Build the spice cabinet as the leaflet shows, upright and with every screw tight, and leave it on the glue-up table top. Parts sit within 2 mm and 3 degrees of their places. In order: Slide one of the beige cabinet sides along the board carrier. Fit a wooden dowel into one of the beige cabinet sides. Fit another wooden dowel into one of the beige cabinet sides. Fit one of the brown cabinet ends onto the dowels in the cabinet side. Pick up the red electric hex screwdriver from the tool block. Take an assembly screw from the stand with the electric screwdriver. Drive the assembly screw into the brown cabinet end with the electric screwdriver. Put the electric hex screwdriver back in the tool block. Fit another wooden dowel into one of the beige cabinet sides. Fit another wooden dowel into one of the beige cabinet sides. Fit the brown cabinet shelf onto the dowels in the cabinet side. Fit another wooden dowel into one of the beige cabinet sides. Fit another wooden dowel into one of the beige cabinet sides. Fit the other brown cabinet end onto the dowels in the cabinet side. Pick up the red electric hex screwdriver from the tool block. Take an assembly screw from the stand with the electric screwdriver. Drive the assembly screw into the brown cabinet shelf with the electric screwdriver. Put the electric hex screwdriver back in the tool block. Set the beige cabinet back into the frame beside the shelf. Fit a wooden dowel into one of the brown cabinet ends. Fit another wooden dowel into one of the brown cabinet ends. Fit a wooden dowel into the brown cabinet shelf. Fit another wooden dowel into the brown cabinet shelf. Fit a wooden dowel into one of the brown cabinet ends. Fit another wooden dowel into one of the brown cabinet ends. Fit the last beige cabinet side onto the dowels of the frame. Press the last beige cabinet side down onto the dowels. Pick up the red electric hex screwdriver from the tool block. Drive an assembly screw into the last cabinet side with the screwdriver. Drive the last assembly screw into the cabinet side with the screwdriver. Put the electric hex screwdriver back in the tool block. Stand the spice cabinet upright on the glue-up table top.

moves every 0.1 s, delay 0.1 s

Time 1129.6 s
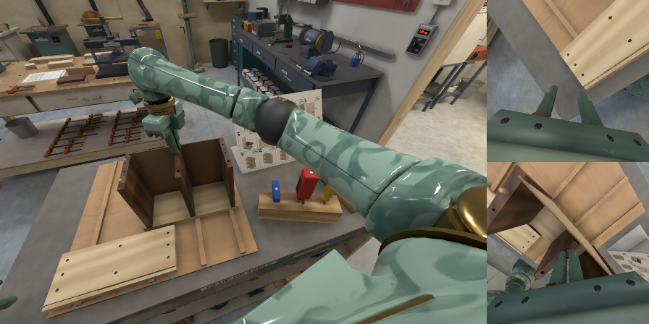C545 R451590354500600501523499597006e518551331 L372620272479592533577536448040e376565182 E470545

R500500501
hold
R500499501
hold
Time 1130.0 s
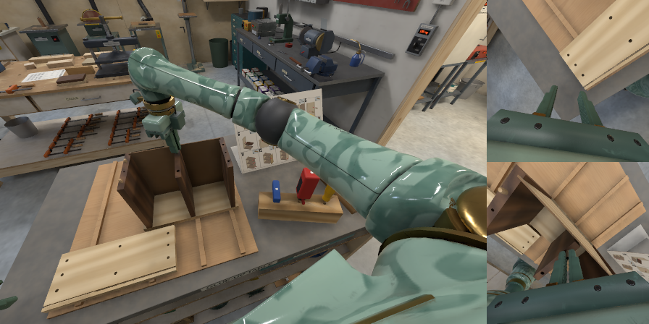C545 R451590353500600500523500597006e519551331 L372620272480592533577536448040e376565182 E470545

hold
hold
R501499501500500500512
hold
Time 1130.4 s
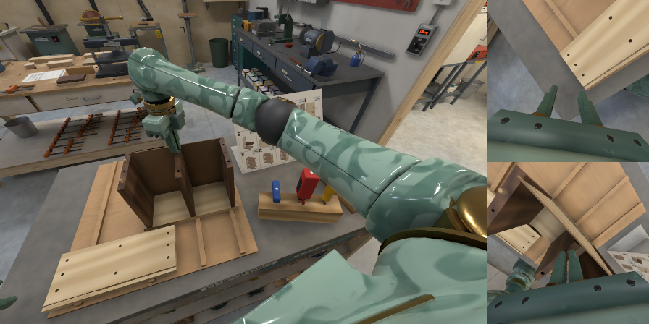C545 R451590354500600500523500597015e519551331 L372620272480592533577536448040e376565182 E470545

hold
hold
R500494499
R500486499
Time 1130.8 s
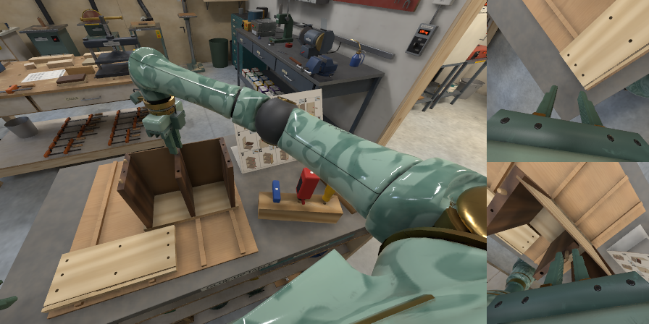C545 R451589354500600500523500597018e519550331 L372620272480592533577536448040e376565182 E470545

R500484499
hold
hold
R501500500
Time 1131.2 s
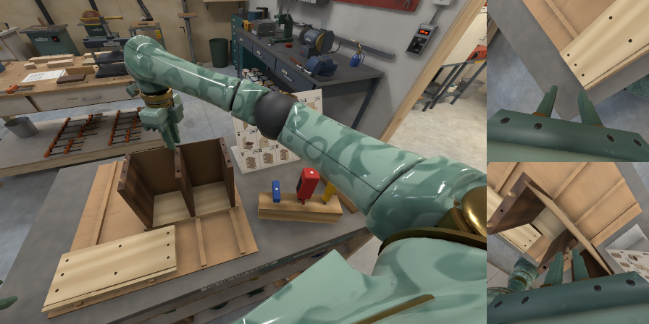C545 R451585354500600500523500597018e518548331 L372620272480592533577536448040e376565182 E470545

R501499500500500500482
hold
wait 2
R500501500
R500504500
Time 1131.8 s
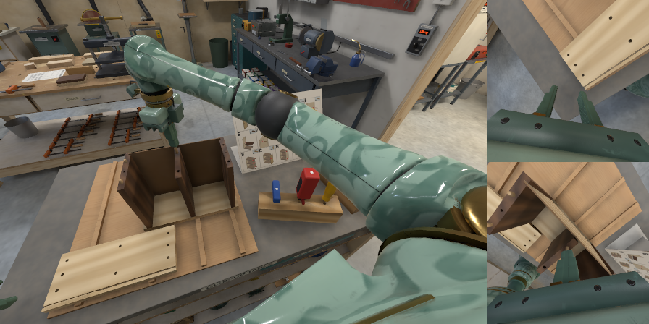C545 R451585354500600500523500597000e518548331 L372620272480592533577536448040e376565182 E470545

R500506499
R501508499
R501510500
R501513500
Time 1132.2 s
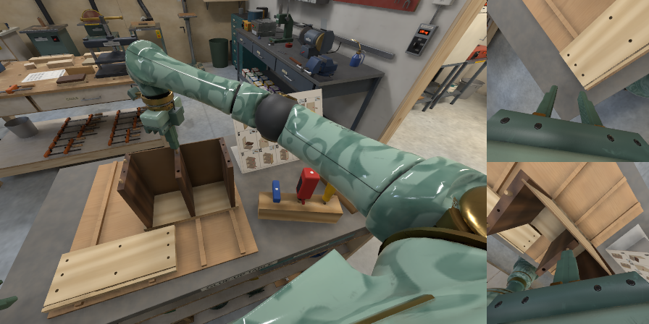C545 R451587354500600501523500597000e519549331 L372620272480592533577536448040e376565182 E470545

R501517500
R501520500
R501522500
R501522500
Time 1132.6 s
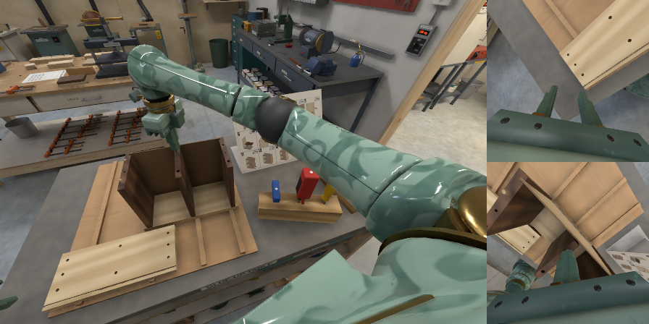C545 R451589354499600501523499597000e518551332 L372620272479592533577536448040e376565183 E470545

R501521501
hold
hold
R501521500
R501522500
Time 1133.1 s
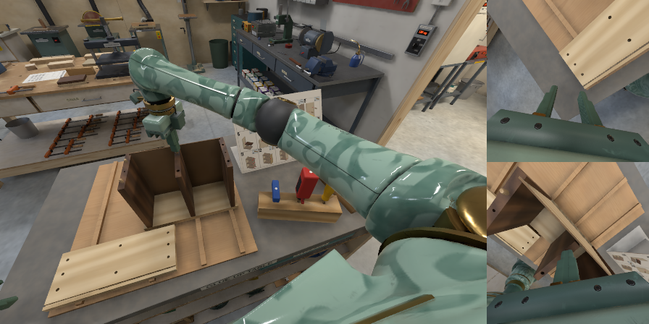C545 R450590354499600501522499597000e518551332 L372620272479592534577536448040e376565183 E470545

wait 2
R501521501
hold
R501520501
R501514501
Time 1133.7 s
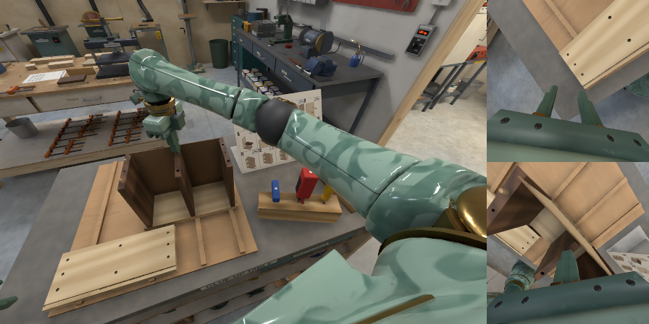C544 R450590354499600502523499597000e518551332 L372620272479592534577536448040e376565183 E470545

R502506501
R508492503
R516477505
R529466507
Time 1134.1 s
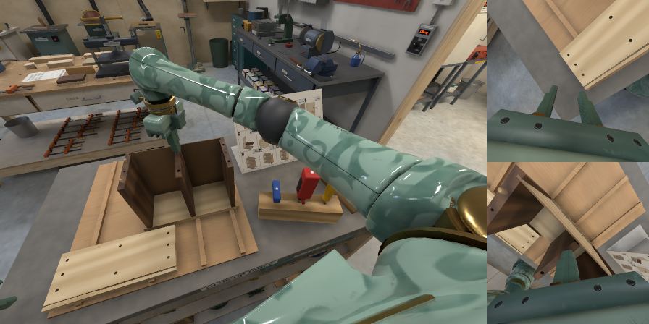C545 R452589354500600500523500597000e520550331 L372620272480592533577536448040e376565182 E470545

R540467510500500500518
R548477513
R552489515e546495512
R553504514e546508508
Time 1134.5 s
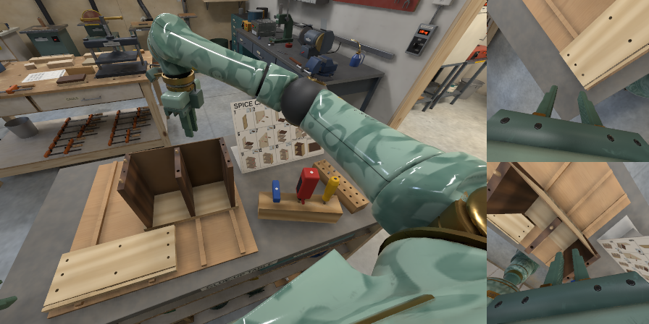C545 R467577358500600501523499597018e534543337 L372619272480592533577536448040e376565182 E470545

R551517513499500499500e544517503
R550524512e543520500
R550527513e544522496
R548528513500500499500e539520494
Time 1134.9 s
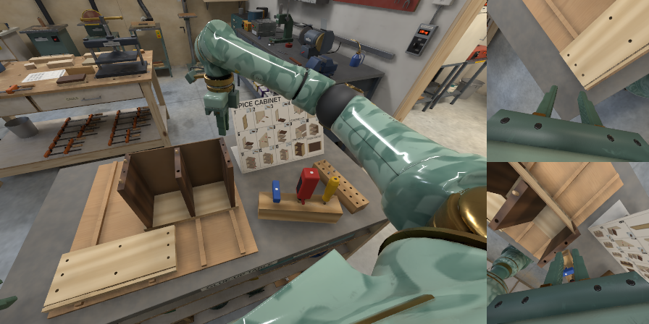C545 R489582364500600500523500597018e554549339 L372620272480592533577536448040e376565182 E470545

R548527513e538520491
R548527512e536519489
R548527512e535517487
R548527512e533515486
